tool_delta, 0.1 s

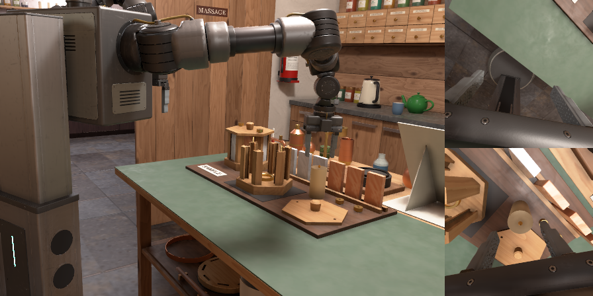R 318 293 1216, -1 100 0, 100 1 1, 67. L -231 176 1302, 0 100 0, 85 0 -52, 110. Base. Camera 1252, 1 23 97, 100 -3 0

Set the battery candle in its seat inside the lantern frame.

R498504513499501507503 L500499500500500500500 B500500500
